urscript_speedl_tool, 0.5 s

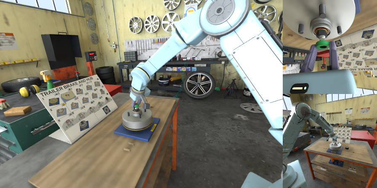R -61 289 611, -30 89 34, -74 1 -67, 31. Base. Camera 451, -3 36 93, 100 8 0

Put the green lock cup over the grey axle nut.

speedl(in_tool([0.011, 0.000, 0.022, 0.00, 0.00, 0.00]), a=5)
rq_move(186)
set_base([0.000, 0.000, 0.000])
